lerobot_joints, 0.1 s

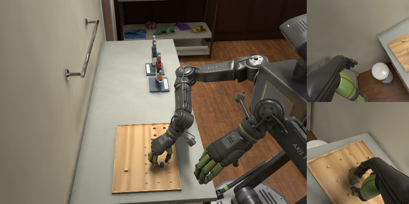R joints 73 33 -87 103 40 -72 70, 521 -80 36, -1 -1 -100, 99 13 -1, 31, tips 15 24 124, 24 70 126, 7 70 126, -10 40 66, -22 40 60. L joints 100 54 -62 114 78 -101 55, 456 224 335, 0 0 -100, -100 0 0, 96, tips 15 12 123, 21 -106 124, 4 -106 125, -13 -107 122, -28 -104 102. Torso joints 339. Base. Camera 758 646 949, -21 -76 -61, -96 28 -1
{"right_j1.pos": 72.6, "right_j2.pos": 32.9, "right_j3.pos": -87.4, "right_j4.pos": 103.4, "right_j5.pos": 40.2, "right_j6.pos": -72.3, "right_j7.pos": 69.6, "right_grip.pos": 32, "right_thumb_x.pos": 14.5, "right_thumb_y.pos": 24.1, "right_thumb_z.pos": 124.2, "right_index_x.pos": 23.9, "right_index_y.pos": 69.6, "right_index_z.pos": 125.6, "right_middle_x.pos": 6.5, "right_middle_y.pos": 69.9, "right_middle_z.pos": 125.7, "right_ring_x.pos": -10.0, "right_ring_y.pos": 40.0, "right_ring_z.pos": 65.8, "right_little_x.pos": -21.5, "right_little_y.pos": 39.5, "right_little_z.pos": 59.6, "left_j1.pos": 99.8, "left_j2.pos": 53.6, "left_j3.pos": -61.9, "left_j4.pos": 114.0, "left_j5.pos": 77.6, "left_j6.pos": -101.3, "left_j7.pos": 55.2, "left_grip.pos": 100, "left_thumb_x.pos": 15.0, "left_thumb_y.pos": 12.0, "left_thumb_z.pos": 123.1, "left_index_x.pos": 21.1, "left_index_y.pos": -105.7, "left_index_z.pos": 124.2, "left_middle_x.pos": 4.0, "left_middle_y.pos": -106.2, "left_middle_z.pos": 125.3, "left_ring_x.pos": -12.6, "left_ring_y.pos": -106.9, "left_ring_z.pos": 121.5, "left_little_x.pos": -28.2, "left_little_y.pos": -104.4, "left_little_z.pos": 102.2, "t1.pos": 339.4, "forward.pos": 0.0, "left.pos": 0.0, "turn_left.pos": 0.0}

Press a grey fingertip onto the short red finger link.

{"right_j1.pos": 71.8, "right_j2.pos": 32.9, "right_j3.pos": -87.7, "right_j4.pos": 103.0, "right_j5.pos": 39.3, "right_j6.pos": -71.6, "right_j7.pos": 69.8, "right_grip.pos": 32, "right_thumb_x.pos": 14.6, "right_thumb_y.pos": 24.1, "right_thumb_z.pos": 124.2, "right_index_x.pos": 23.9, "right_index_y.pos": 69.7, "right_index_z.pos": 125.6, "right_middle_x.pos": 6.5, "right_middle_y.pos": 69.8, "right_middle_z.pos": 125.7, "right_ring_x.pos": -10.0, "right_ring_y.pos": 40.0, "right_ring_z.pos": 65.5, "right_little_x.pos": -21.4, "right_little_y.pos": 39.5, "right_little_z.pos": 59.7, "left_j1.pos": 99.8, "left_j2.pos": 53.6, "left_j3.pos": -61.9, "left_j4.pos": 114.0, "left_j5.pos": 77.7, "left_j6.pos": -101.3, "left_j7.pos": 55.2, "left_grip.pos": 100, "left_thumb_x.pos": 15.0, "left_thumb_y.pos": 12.0, "left_thumb_z.pos": 123.1, "left_index_x.pos": 21.1, "left_index_y.pos": -105.6, "left_index_z.pos": 124.2, "left_middle_x.pos": 4.0, "left_middle_y.pos": -106.2, "left_middle_z.pos": 125.3, "left_ring_x.pos": -12.6, "left_ring_y.pos": -106.9, "left_ring_z.pos": 121.5, "left_little_x.pos": -28.2, "left_little_y.pos": -104.3, "left_little_z.pos": 102.2, "t1.pos": 339.4, "forward.pos": 0.0, "left.pos": 0.0, "turn_left.pos": 0.0}
